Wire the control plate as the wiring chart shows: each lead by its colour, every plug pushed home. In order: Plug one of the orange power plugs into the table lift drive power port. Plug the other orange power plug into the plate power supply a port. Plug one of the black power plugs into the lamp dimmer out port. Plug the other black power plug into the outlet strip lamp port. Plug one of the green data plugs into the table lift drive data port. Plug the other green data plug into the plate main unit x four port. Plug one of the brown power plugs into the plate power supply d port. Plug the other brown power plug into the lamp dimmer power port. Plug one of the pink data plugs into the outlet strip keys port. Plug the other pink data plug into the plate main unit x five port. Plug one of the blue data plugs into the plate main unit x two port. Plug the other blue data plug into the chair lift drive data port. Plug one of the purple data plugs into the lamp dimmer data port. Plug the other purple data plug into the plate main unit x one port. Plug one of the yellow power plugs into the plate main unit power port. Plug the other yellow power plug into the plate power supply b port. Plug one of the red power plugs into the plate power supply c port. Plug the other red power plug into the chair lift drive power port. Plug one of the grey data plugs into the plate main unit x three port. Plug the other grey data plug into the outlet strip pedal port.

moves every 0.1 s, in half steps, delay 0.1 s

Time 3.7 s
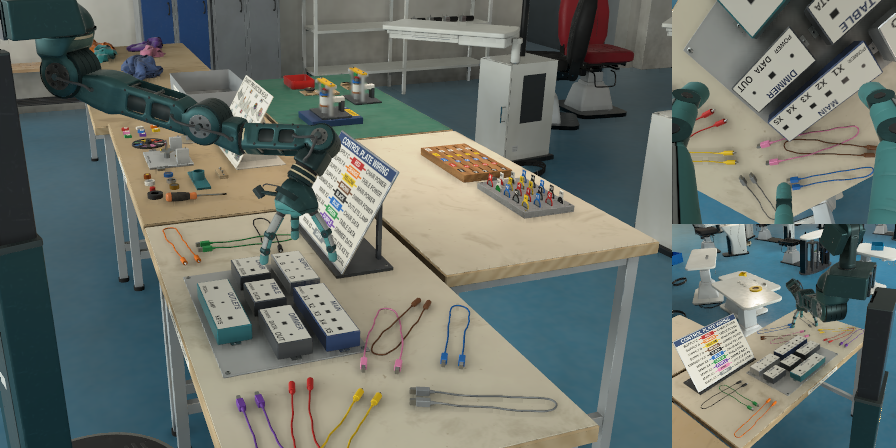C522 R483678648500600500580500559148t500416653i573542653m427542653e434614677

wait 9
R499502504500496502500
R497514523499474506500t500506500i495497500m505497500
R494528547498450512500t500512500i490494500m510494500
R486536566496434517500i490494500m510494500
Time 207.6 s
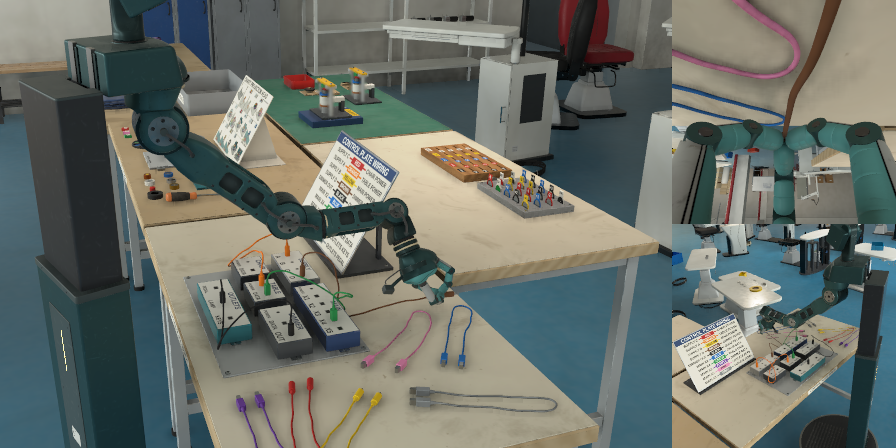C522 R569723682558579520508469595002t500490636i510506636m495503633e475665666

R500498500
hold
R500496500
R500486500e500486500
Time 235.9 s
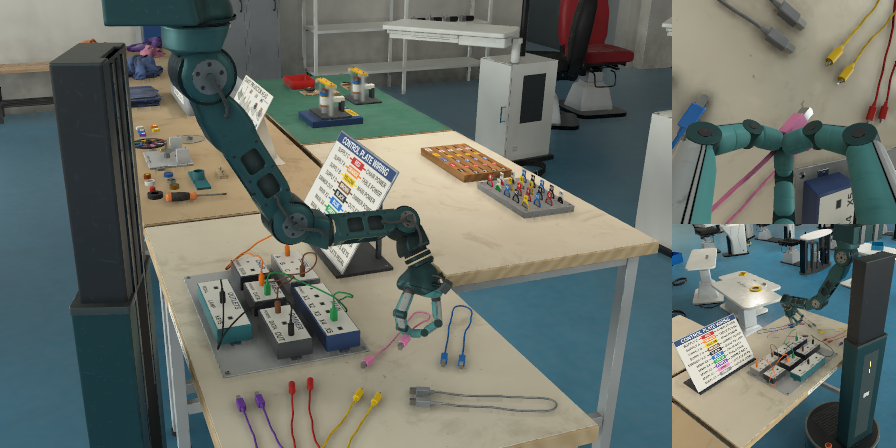C522 R543713620477587457403481514002t500490636i506503633m491505636e479650621

R518368514515530462500t500508495m510494492
R516362514517530460500i495497496
R514362512519530461500m511494492
R511362509521530461500
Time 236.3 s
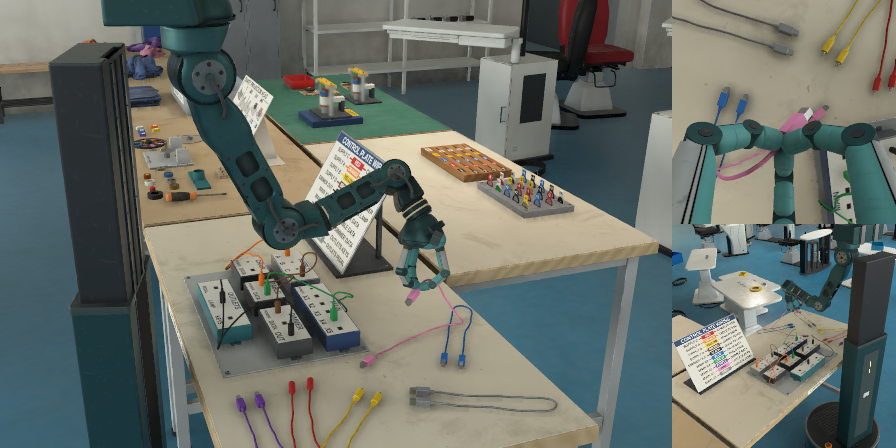C522 R547687623495596472406505534001t500490636i506503633m491505636e475651620

R509362509521528459500
R507362509521528459500
R505362507521528459500
R503362506523528459500
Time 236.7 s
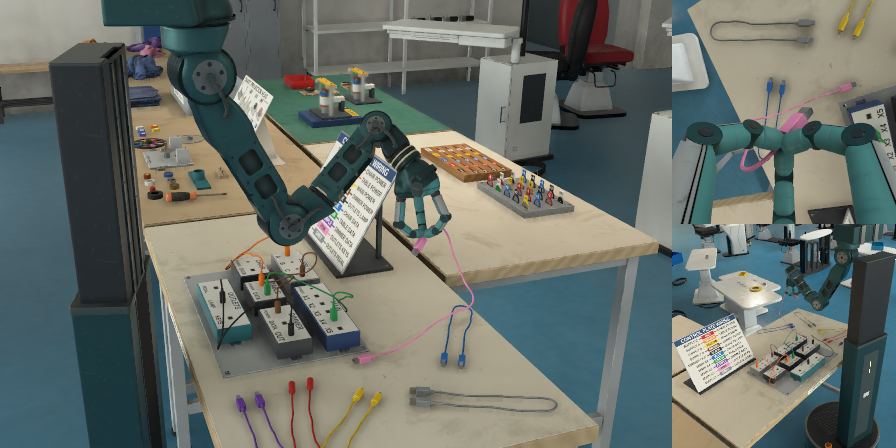C522 R550658625520597486420524555001t500490636i506503633m491505636e479649622

R501364506523528459500
R499368504523526459500
R498376502523524461500
R498392500522520467500
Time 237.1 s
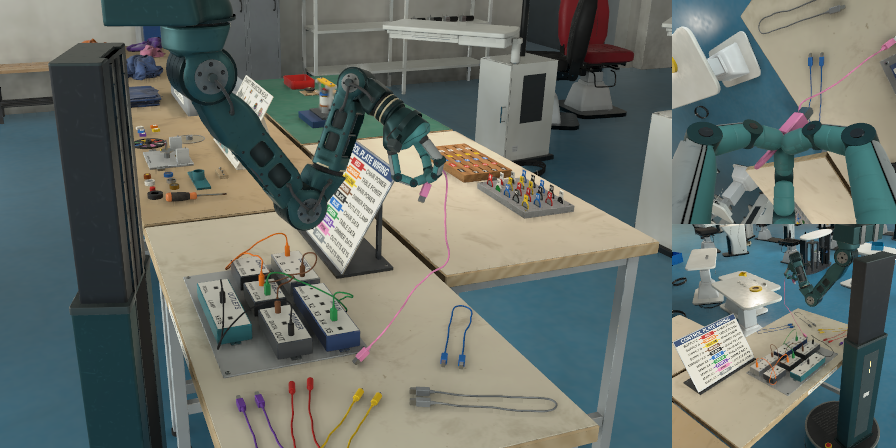C522 R551629627547588495442535574001t500490636i506503633m491505636e487643629

R497410504519516473500
R494432515512510480500
R492450529508506485500
R489460538506504487500t500507495i496498497m509495493
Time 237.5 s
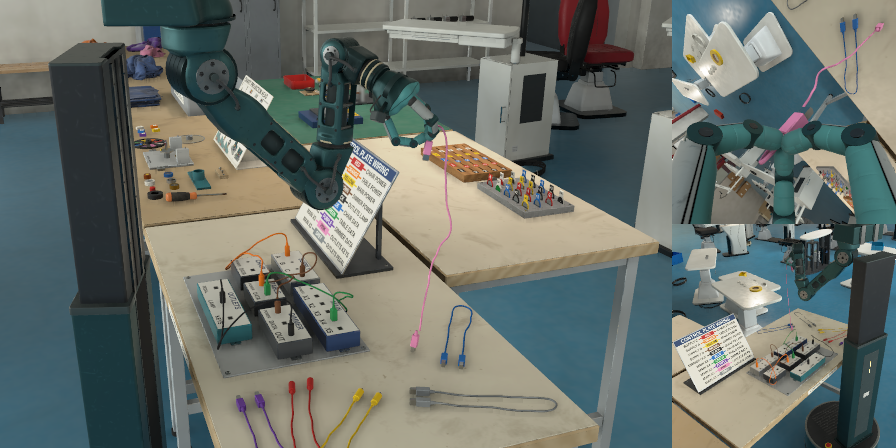C522 R550609628564577500459534585001t500490636i506503633m491505636e494635636

R485464544507502489500t500506496i497498498m508495494
R484470548507498491500
R482478549509496493500
R482486551509494495500
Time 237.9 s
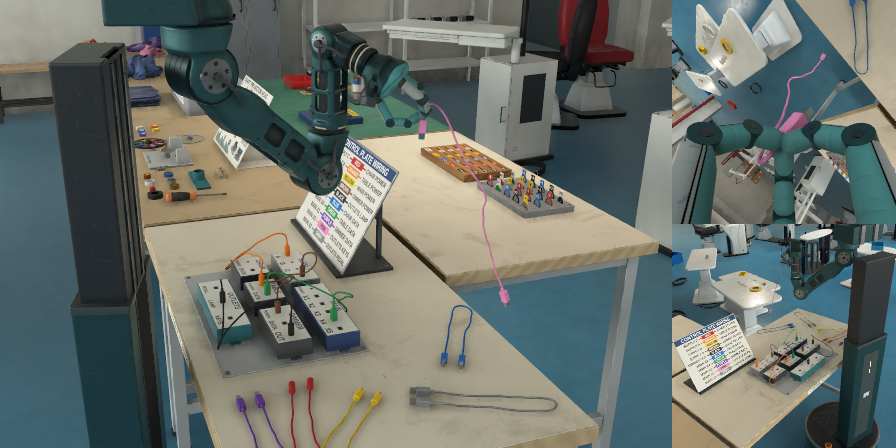C522 R547601637570571503463533587001t500490636i506503633m491505636e493631645

R482494553509492495500
R482504553508490497500
R482514551504488499500
R482524547502486502500
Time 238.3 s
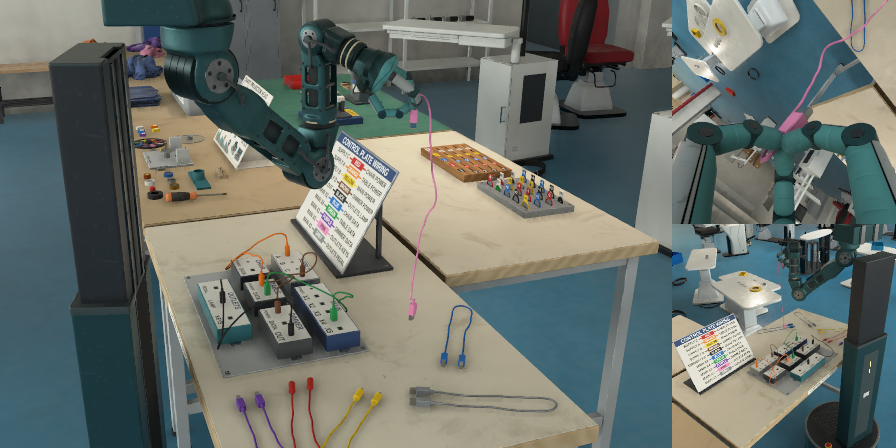C522 R544600648572568512459528587001t500490636i506503633m491505636e489631651

R481532543502484502500
R483538538502484504500
R484542536501484506500
R488550534499488508500
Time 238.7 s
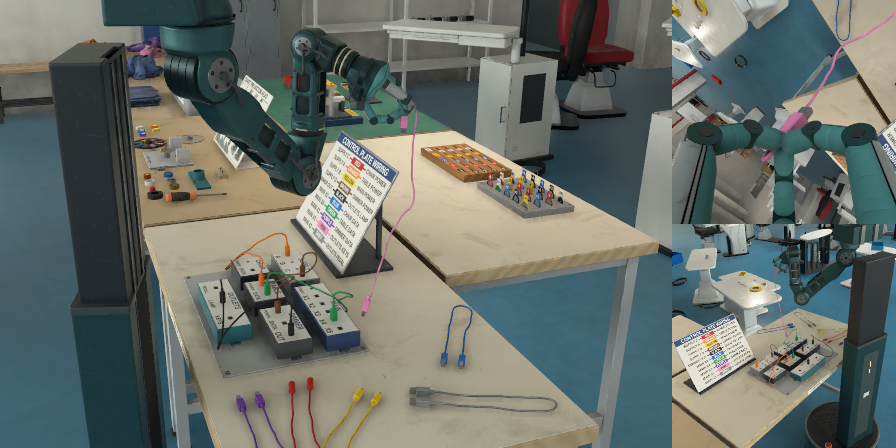C522 R540606658569569520450527582001t500490636i506503633m491505636e482635651

R490556530497492510500
R494538517497496508500
R499514506
hold
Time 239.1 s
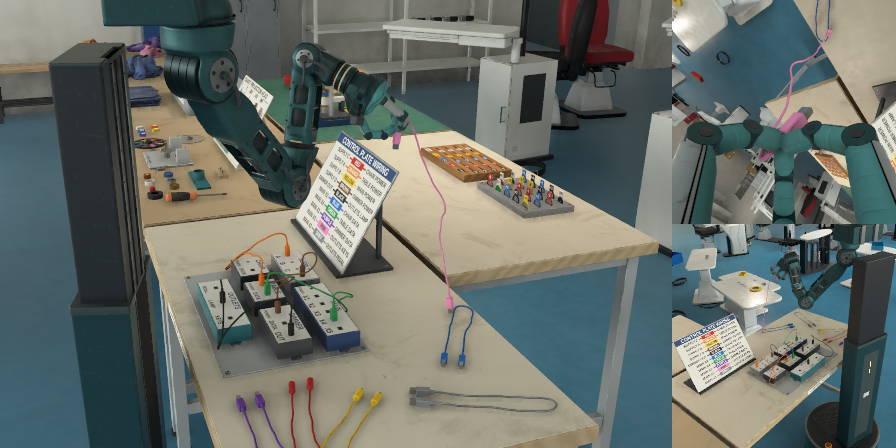C522 R537616664564574523443524578001t500490636i506503633m491505636e477640647

hold
hold
hold
R494542517495498509500
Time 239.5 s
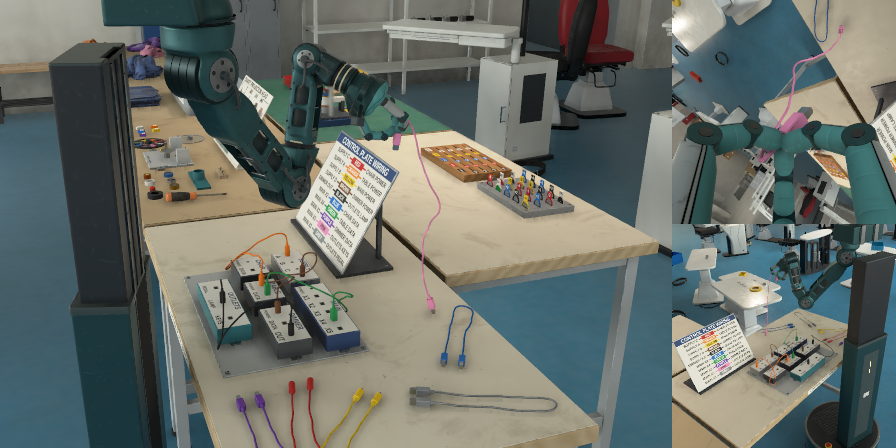C522 R538616664563574523443524578001t500490636i506503633m491505636e477640647

R488588536490496517500
R482616547489494522500
R480622547489494524500t500507496m509495494
R478626547487496526500t500508495i495497497m510494493
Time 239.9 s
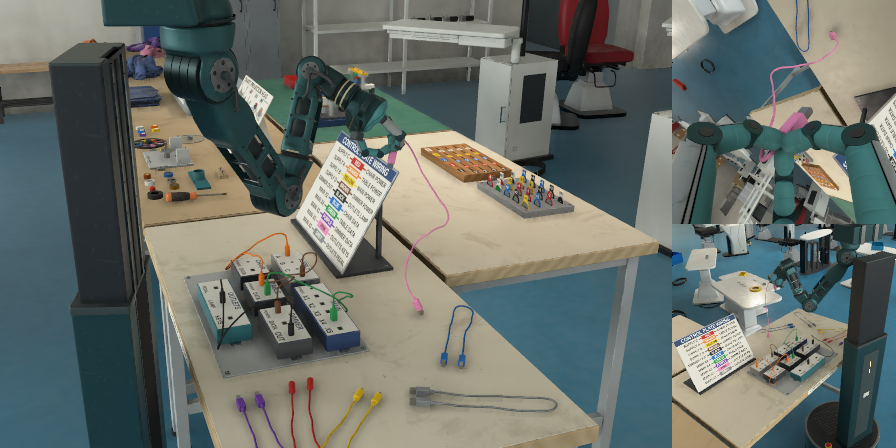C522 R535631670555581520439523576001t500490636i506503633m491505636e472645644

R476626545487496526500i494497496m511494492
R473626544489494526500t500509494
R471626542489494526500i494496495m511493491
R469624542489496526500
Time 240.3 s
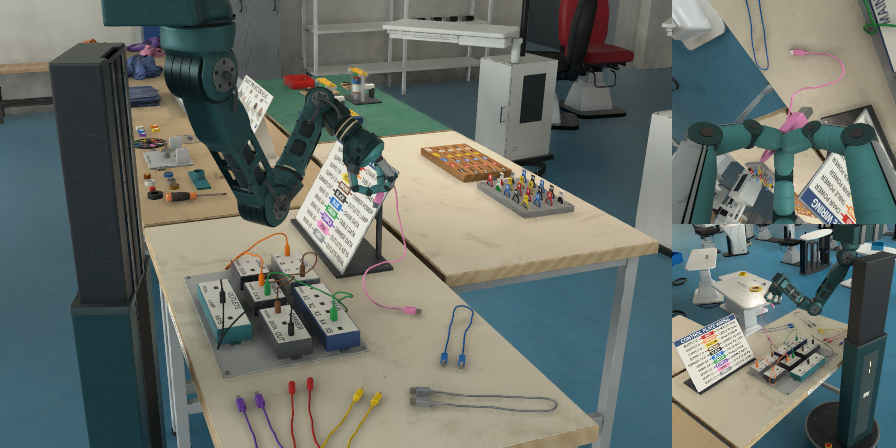C522 R530659679539591514432518571001t500490637i505503634m491505637e466648640

R467626540489496526500
R464626537489494526500
R462626535489494526500
R462618531491496523500
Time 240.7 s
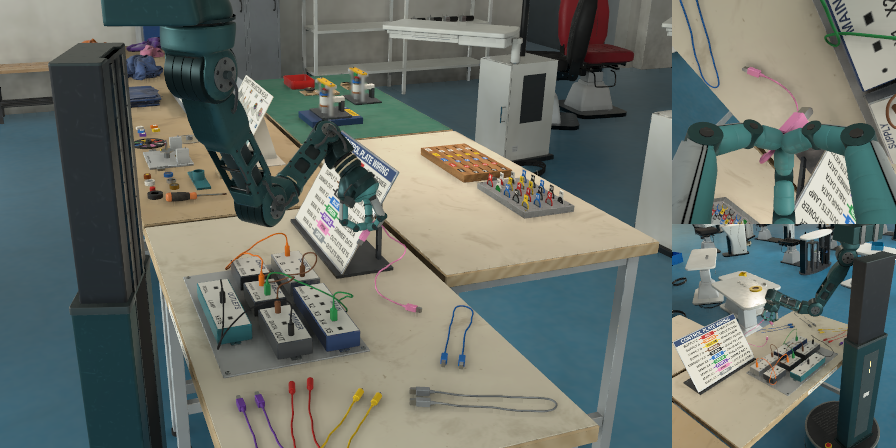C522 R522686688521598506427511568001t500490637i505503634m491505637e465648641

R463610525493496523500
R466594516494496519500
R471576510498498514500
R478556505499498510500
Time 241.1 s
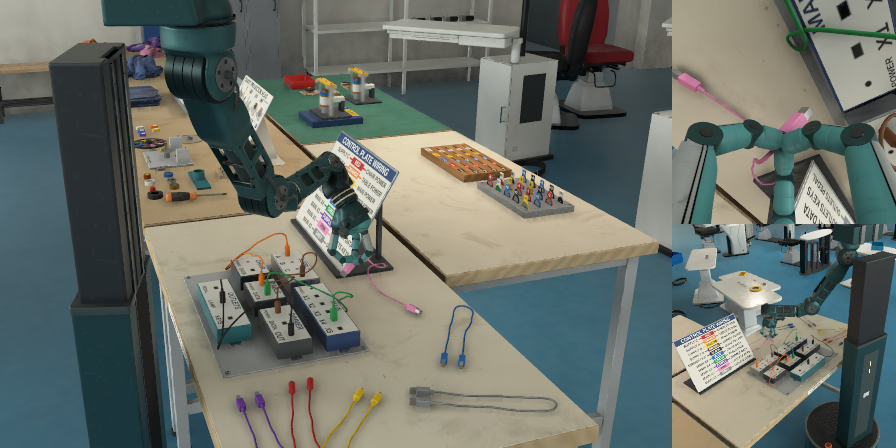C522 R514709693505600500424503565001t500490637i505503634m491505637e466645647

R486540502
R490528499500500502500
R492520497t500507496i497498498m509495494
R489504495
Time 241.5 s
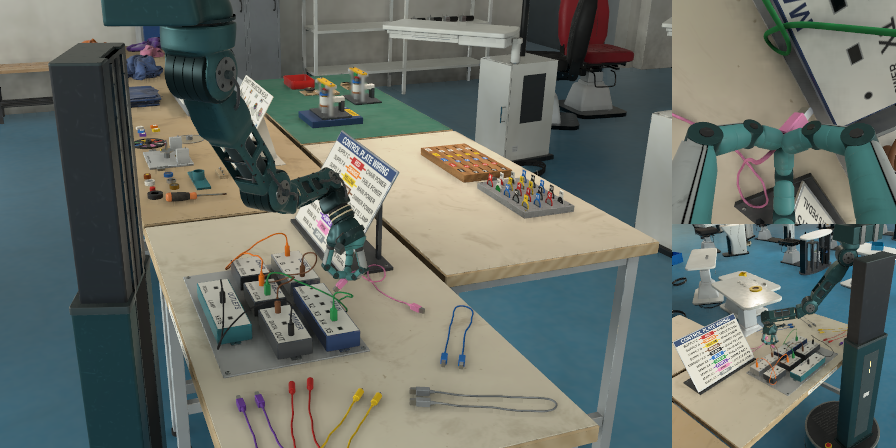C522 R510719694500600500424500565001t500490637i505503634m491505637e467643649

R485490494
R483482492t500507495i496498497
R481480492
R477482491
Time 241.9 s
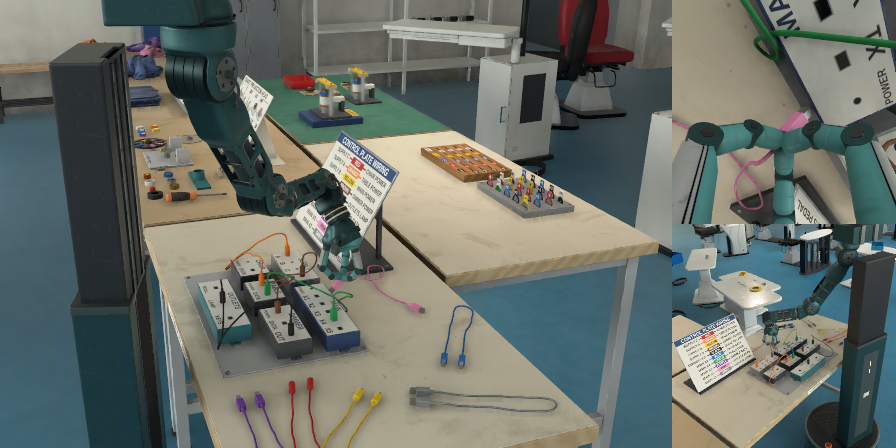C522 R507718693500600500424500565001t500490637i506503634m491505637e465645647

R475486491t500505497i498499499m506496496
R472490489
R472492489
R477496491m507496495
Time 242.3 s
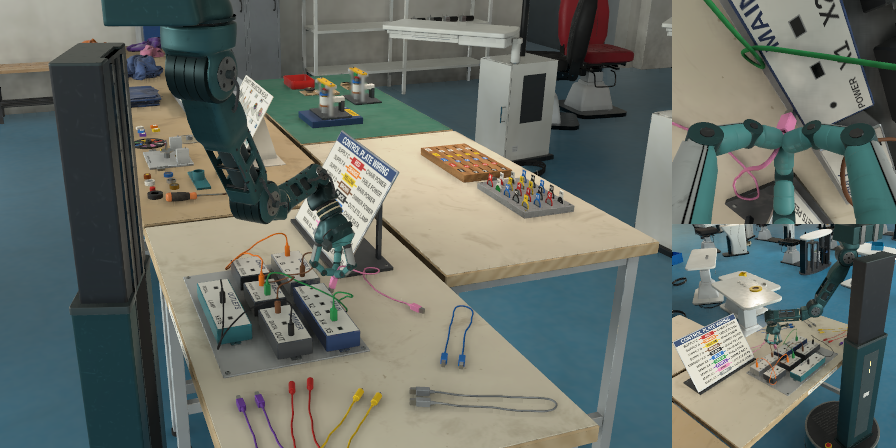C522 R502715691500600500424500565002t500490638i506503635m491505638e461648643

R483498494
R492492497
R498486500
R502478502
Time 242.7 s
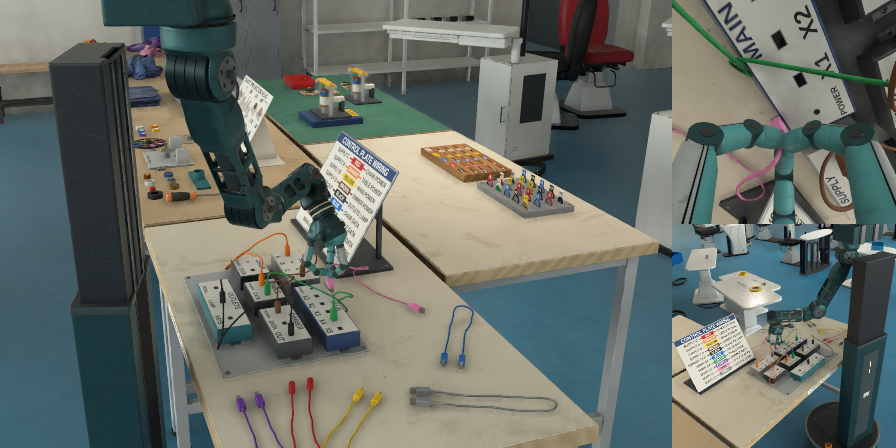C522 R499713689500600500424500565002t500490638i506503635m491505638e459650641

R502474502
R502482500
hold
R500498500
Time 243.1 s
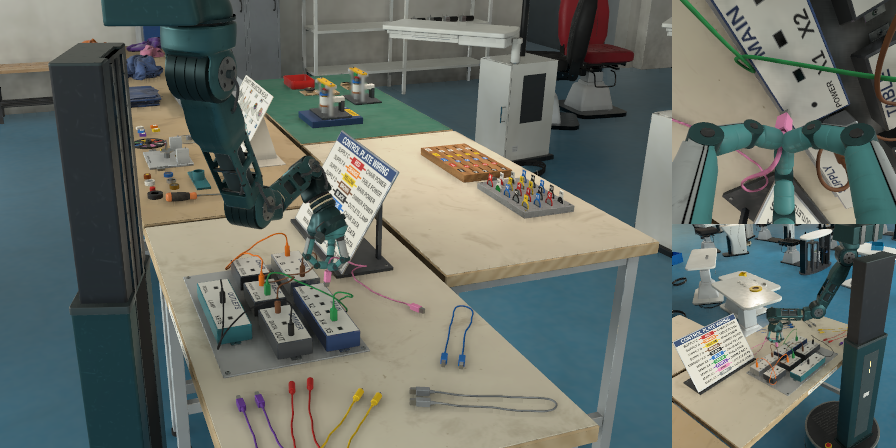C522 R499709690500600500424500565001t500490638i506503635m491505638e459650641

hold
R500494500500496500500
R498472496504484498500
R491446491507472495500
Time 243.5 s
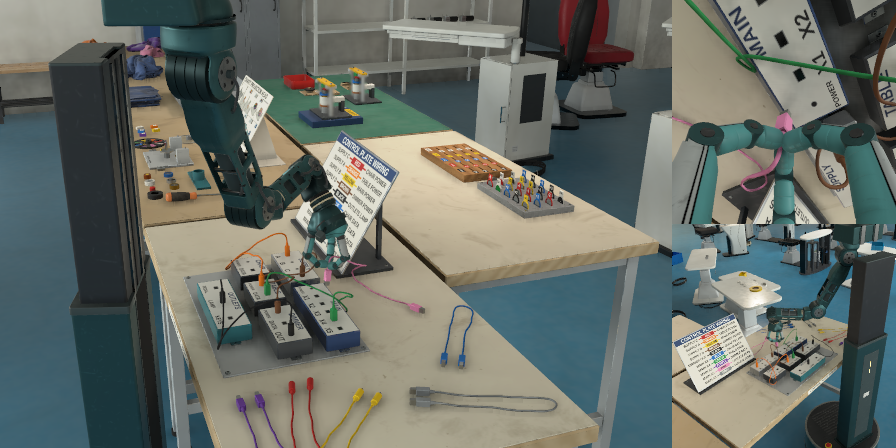C522 R499708690500600500422500563001t500490638i506503635m491505638e459650641

R475422481509456493500
R458410469509444491500
R430416454509436491500
R408432441509430493500
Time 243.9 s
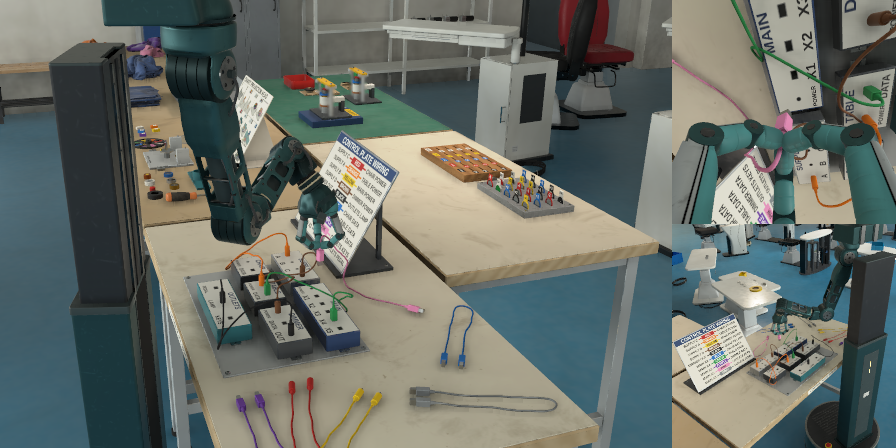C522 R493691685504600508406501534001t500490638i506503635m491505638e453655630

R395460433507428495500
R390486429505428495500
R390512425504428498500
R394532427502430502500
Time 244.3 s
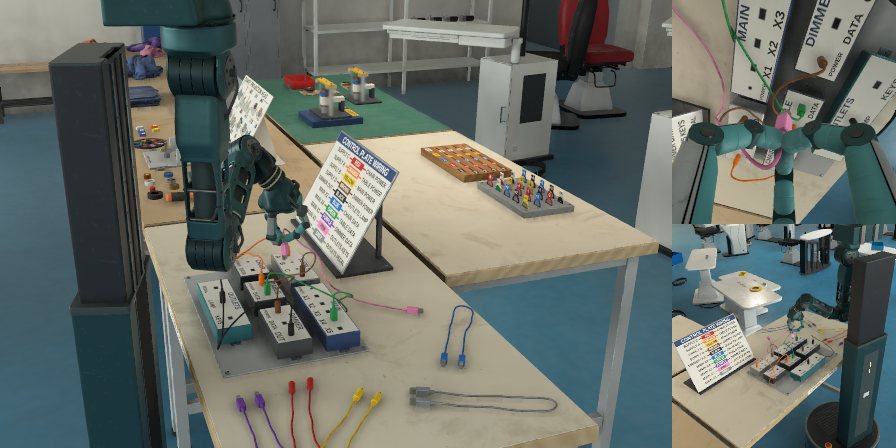C522 R471684672503599515402506483001t500490638i506503635m491505638e444658606

R404554429499434504500
R415568436497440504500
R430574444497448504500
R446568456499456504500
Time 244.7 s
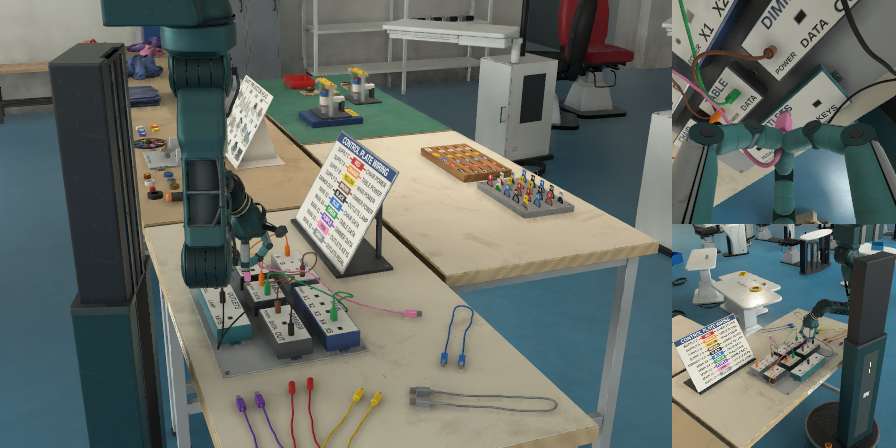C522 R452696657496599513419504441001t500490638i506503635m491505638e446654578

R461558467499468504500
R473544477498478502500
R486534488500488502500
R496524497500494502500
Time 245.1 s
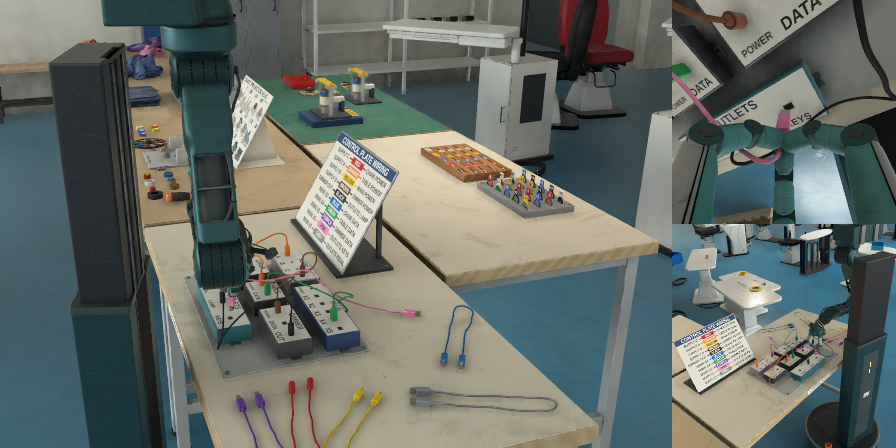C522 R445707651492599510433502425001t500490638i506503635m491505638e453649568

R500512500
R500504500500500500500
hold
hold
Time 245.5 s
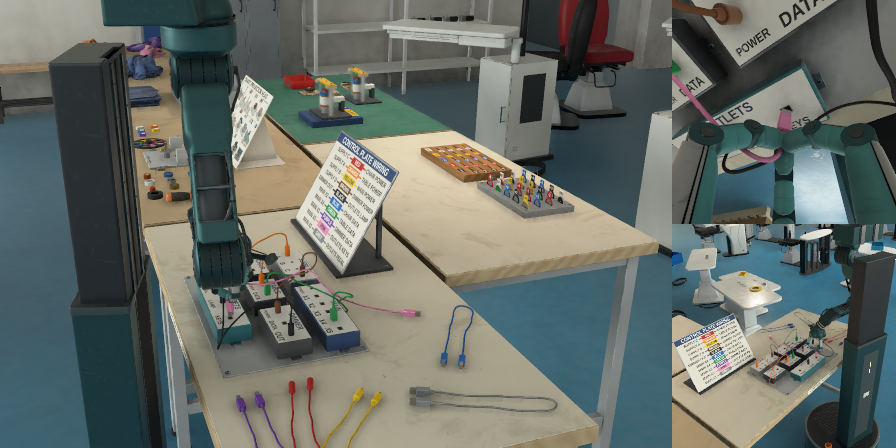C522 R444709651491599511434502425001t500490638i506503635m491505638e453649567

hold
R502500502 B499500498
R504500501 B497500496
R508500501500498500500 B494500492
R510498503 B492500489
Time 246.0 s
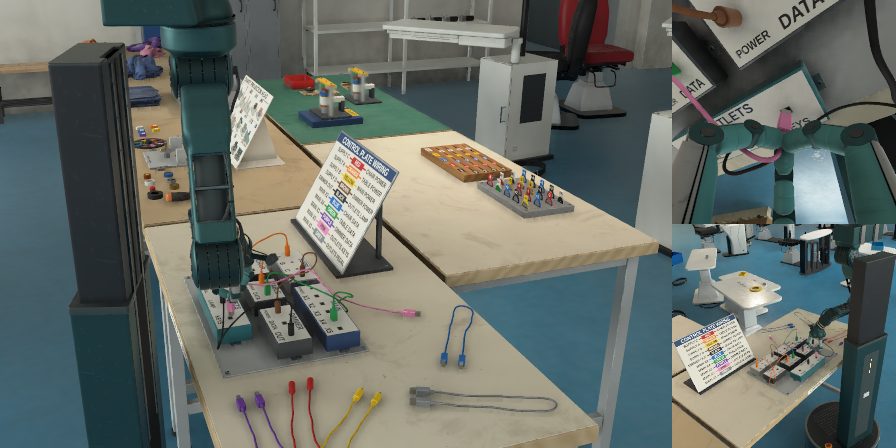C522 R445709651491599510434502425001t500490638i506503635m491505638e452649567

R512498502500498500500 B491500485
R515500504500496500500 B489500483
R519500504500494500500 B487500481
R519500506500494500500 B485500480
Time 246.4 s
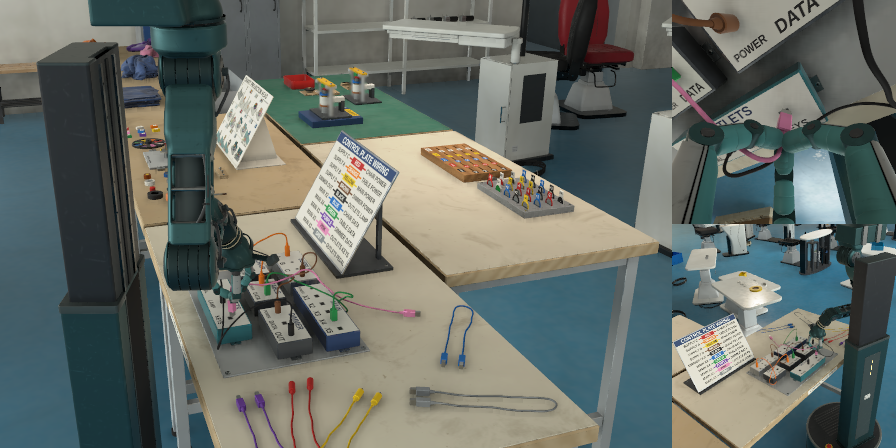C522 R446709650491599510433502426001t500490638i506503635m491505638e442649565

R519500506502494498500 B485500478
R519500508502492498500 B484500477
R521500505500492500500 B484500476
R521500507500492500500 B484500476
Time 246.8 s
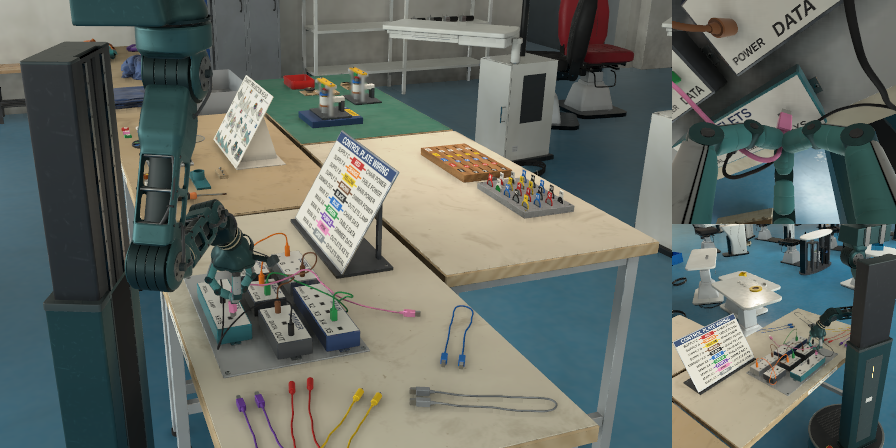C522 R446709649492599511432503427001t500490638i506503635m491505638e426649565

R519500508500492500500 B484500476
R517500508500490500500 B484500478
R515500508500490500500 B485500479
R513500508500492500500 B487500480
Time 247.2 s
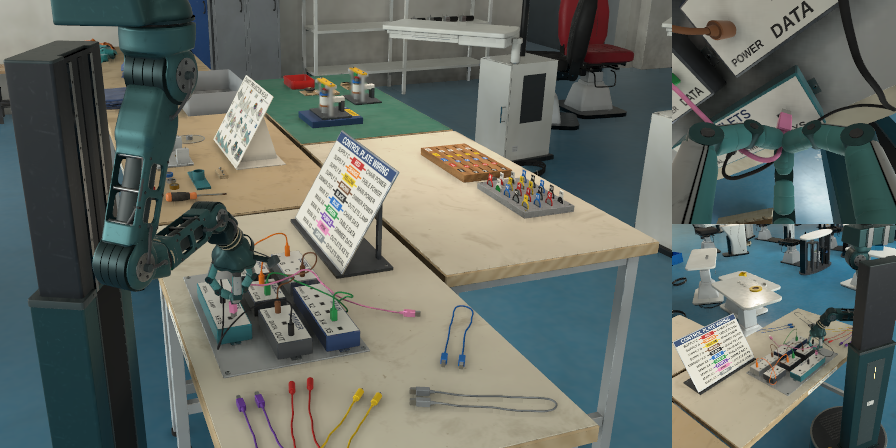C522 R446709649492599511432502427001t500490638i506503635m491505638e411650570

R511500507500492500500 B488500482
R511500507500492500500 B490500486
R507498507500494500500 B492500489
R503498508500494500500 B494500492
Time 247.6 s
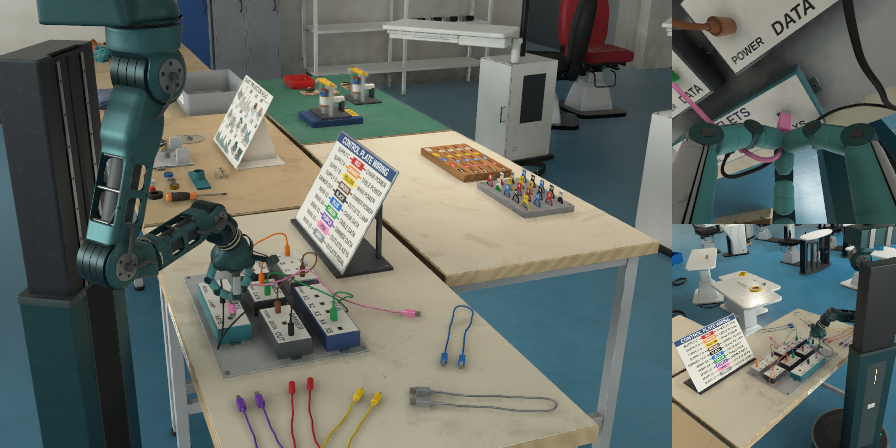C522 R446709649492599511432502426001t500490638i506503635m491505638e403651574

R501500506 B496500494
R499502504500496500500
R497500504
R497500504500498502500
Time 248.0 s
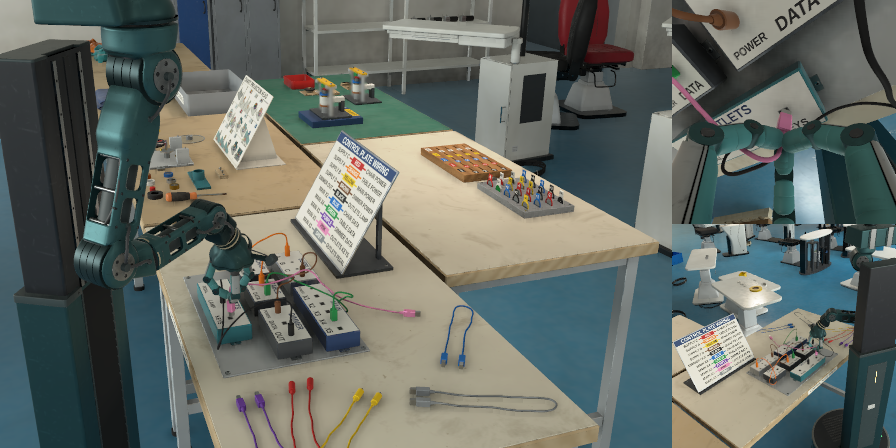C522 R445709650492599511434503425001t500490638i506503635m491505638e401652576

hold
R498500502500498500500
hold
hold
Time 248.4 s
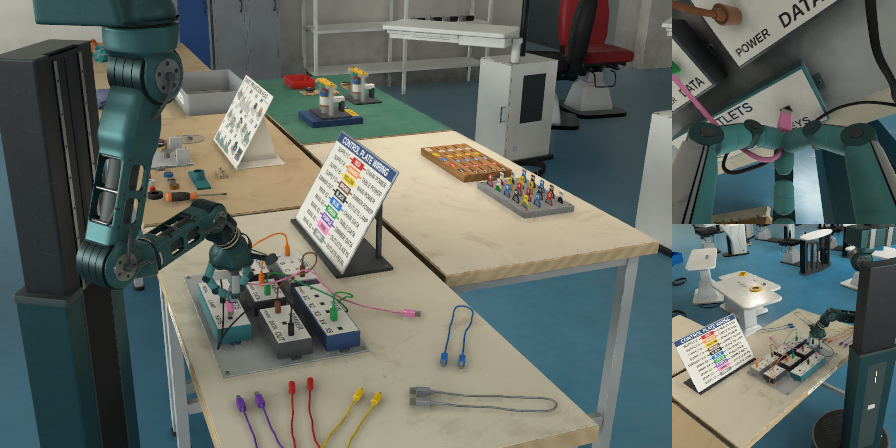C522 R444709651491599510435502424001t500490638i506503635m491505638e402652576

R502500500
hold
hold
hold
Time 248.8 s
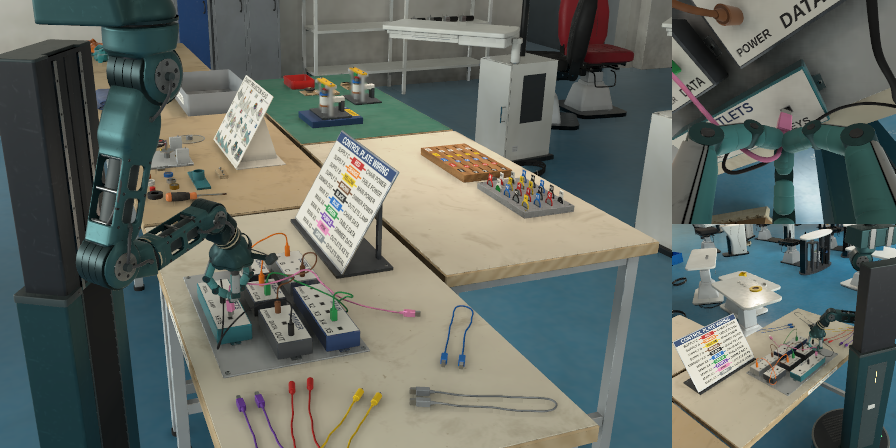C522 R445709651491599510435502424001t500490638i506503635m491505638e402652576

R490482499506524513500
R482462498511546527500
R477454497512560535500
R475456497513566537500
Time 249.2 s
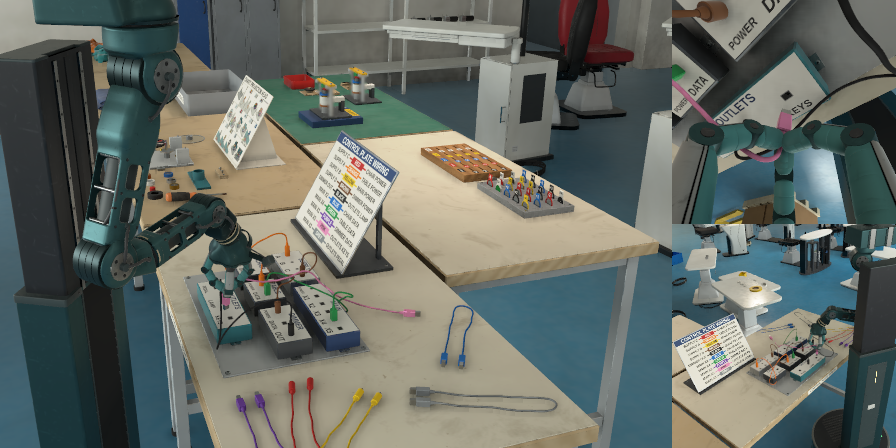C522 R442704651482597519420497440001t500490638i506503635m491505638e401652575

R477460497513568537500
R480464499513568537500
R482468500511568537500
R484472500511570537500
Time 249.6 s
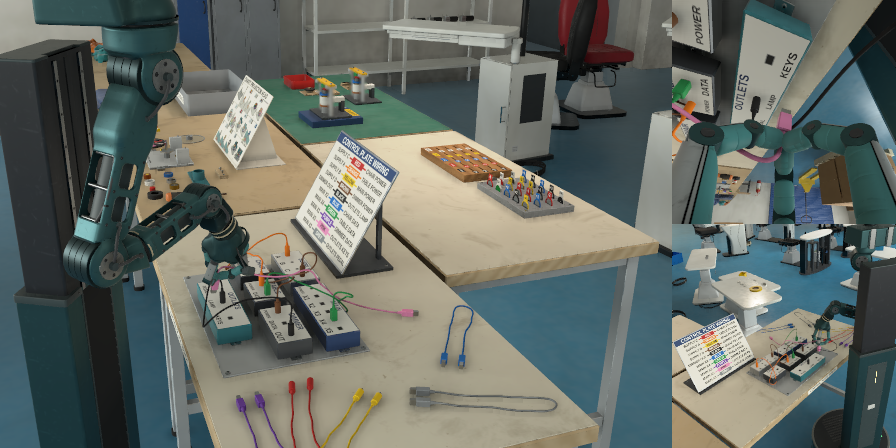C522 R437696651471588539404476483001t500490638i506503635m491505638e397650573

R488476502510570535500
R490478501511568537500
R492482501511568537500
R494484501509568537500
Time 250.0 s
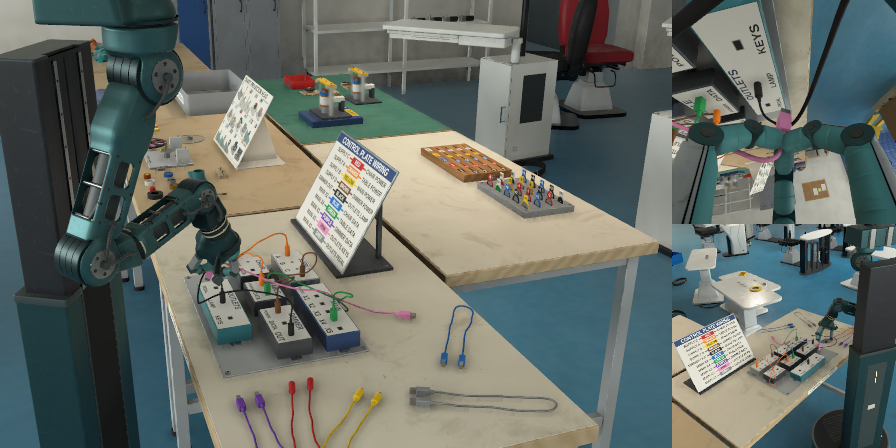C522 R435690651475576559417452527001t500490638i506503635m491505638e395648571

R496488502509568537500
R500490502509568537500
R502492502507570537500
R502494502507570537500
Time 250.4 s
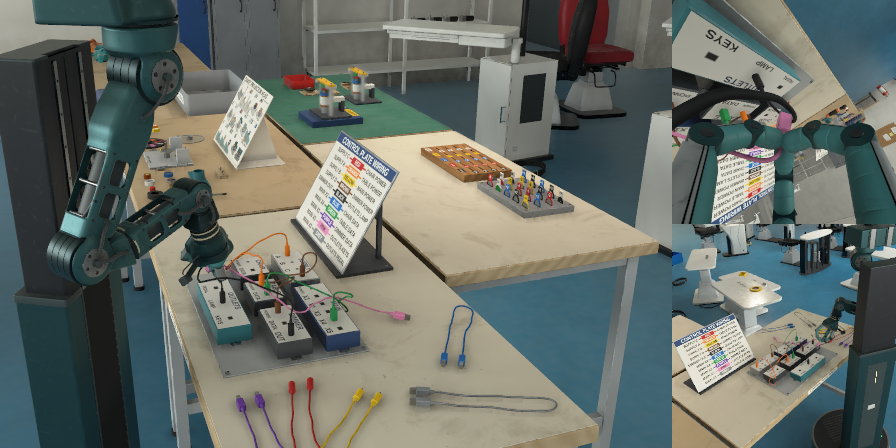C522 R434688652489567573454431556001t500490638i506503635m491505638e392646568

R504496501507568537500
R506498499507568537500
R506498499507568537500
R506500499505568538500
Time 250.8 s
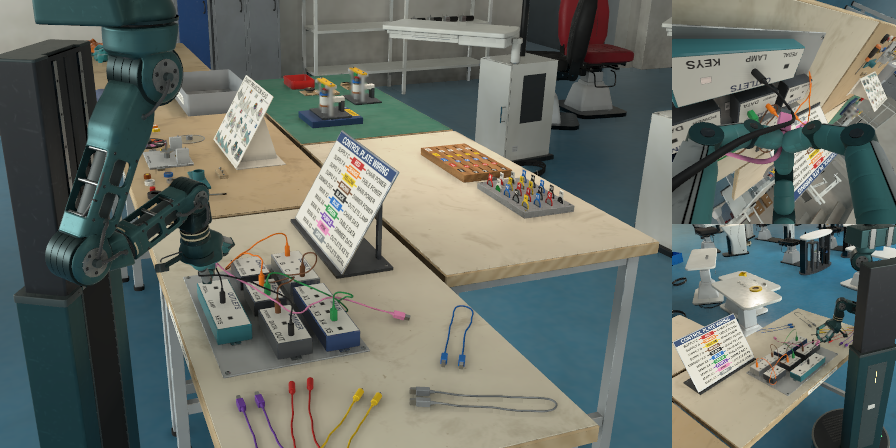C522 R436687652509563577505423563001t500490638i506503635m491505638e393646566

R508502501505568538500
R510502501505570540500
R510502499503570540500
R510502499503568540500
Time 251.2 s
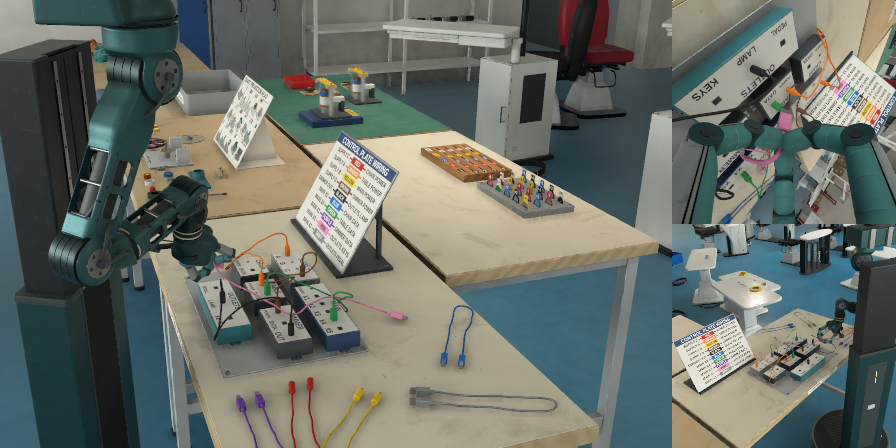C522 R438687652529566569554429545001t500490638i506503635m491505637e394646566

R510502499501568538500
R510504499501568538500
R508506499501568538500
R510508497499568538500
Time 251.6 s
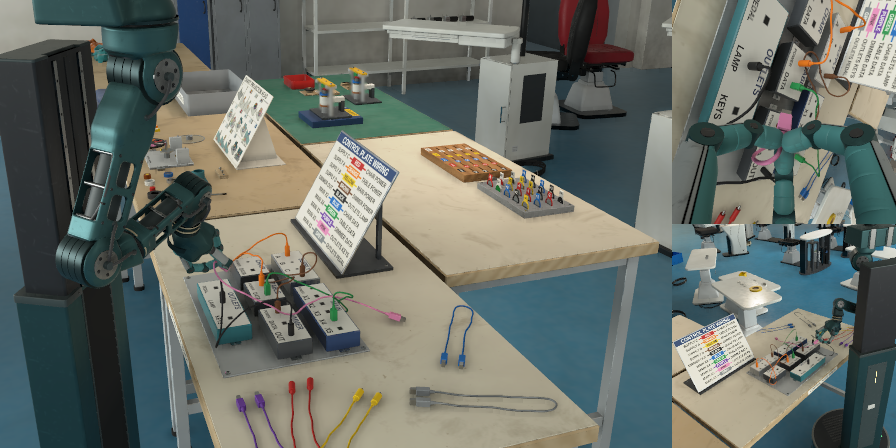C522 R440688651539575553586449509001t500490638i506503635m491505637e396648568

R508510497497568541500
R508512499497568541500
R508514501497568539500
R506518501495568539500
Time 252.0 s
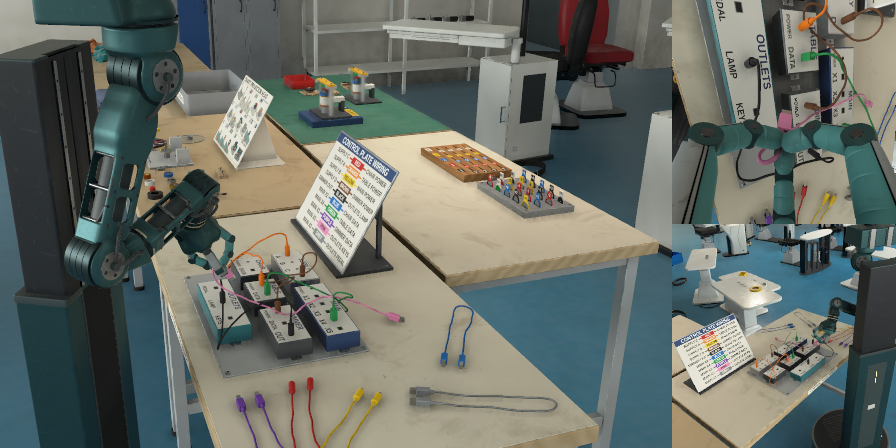C522 R442691650537588532590475465001t500490638i506503635m491505637e398650574

R506522501493568541500
R506526501493568541500
R508530503493568539500
R508532503491568539500
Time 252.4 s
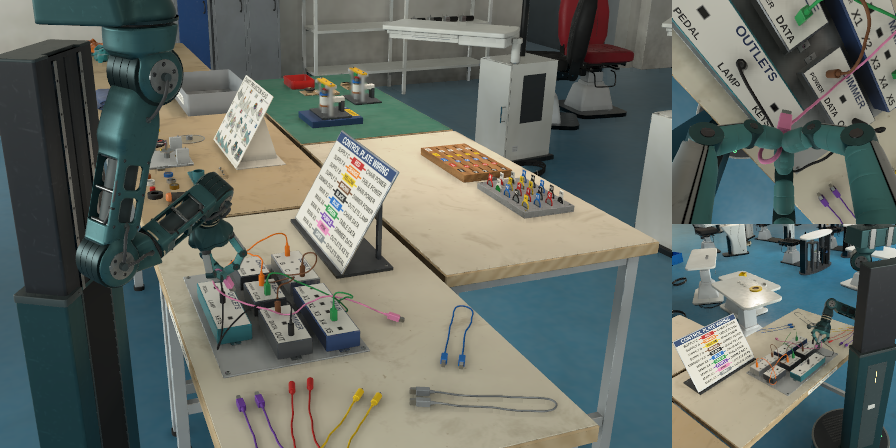C522 R443696650520597512567496426001t500490638i506503635m491505637e400653580

R508534503491566539500
R508536503491566537500
R508536503490562535500
R508532503492552531500
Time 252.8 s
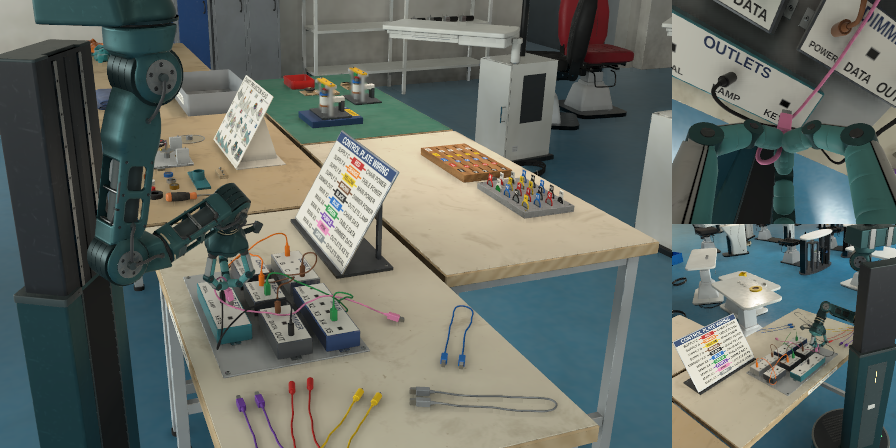C522 R444703650495600502524503403001t500490638i506503635m492505637e403655587

R504526503494532519500
R500522500
R500512500
R500504498
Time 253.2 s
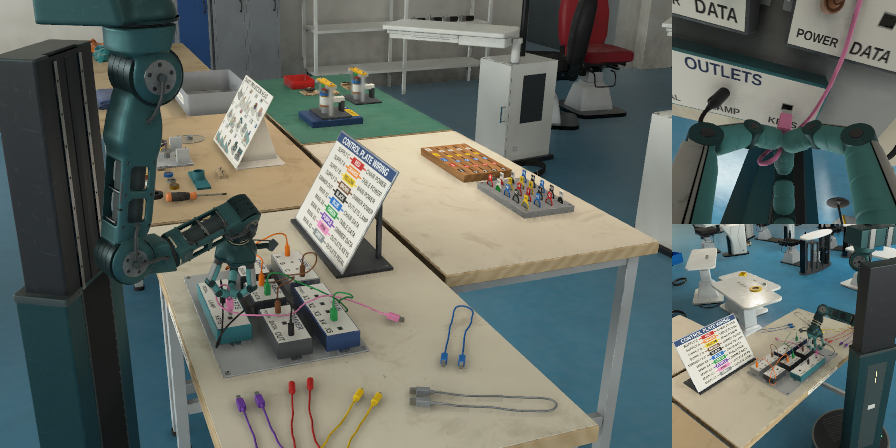C522 R445709651483599500505501400001t500490638i506503635m492505637e405656590

hold
hold
R500500500502512500500
R500502500504520501500
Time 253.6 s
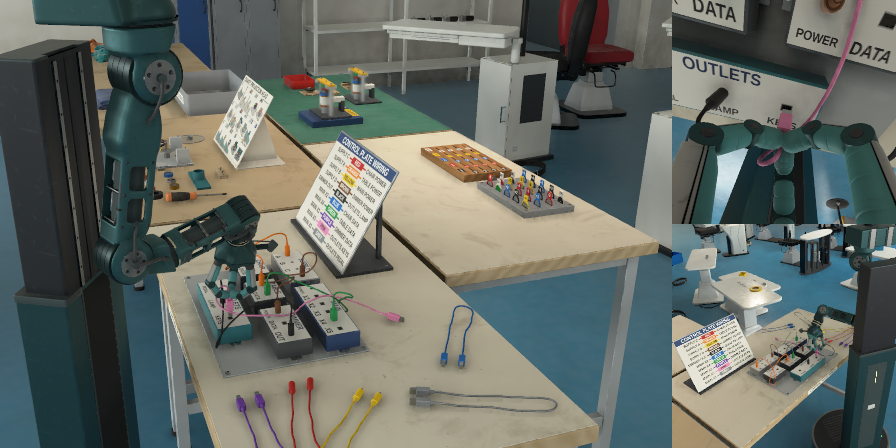C522 R445709651484599500504501400001t500490638i506503635m492505637e405656590

R498506498504516501500
R498506498
R500504500
hold
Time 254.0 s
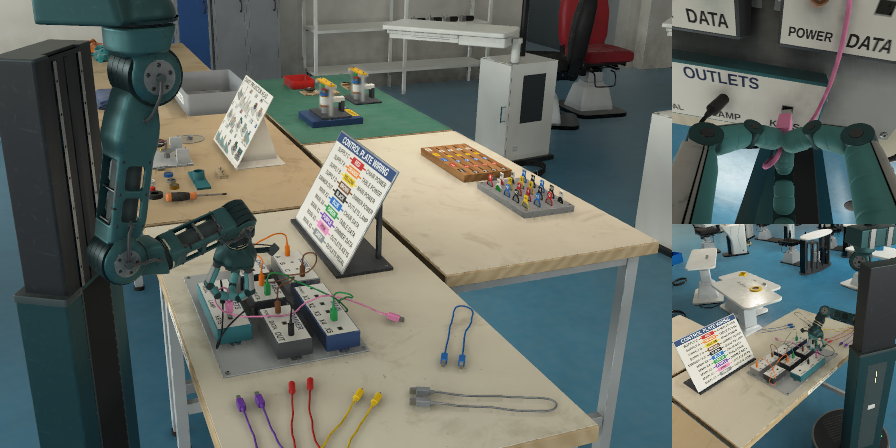C522 R444710651483598504495503400001t500490638i506503635m492505637e402656589

hold
hold
hold
R500502500
R500506500
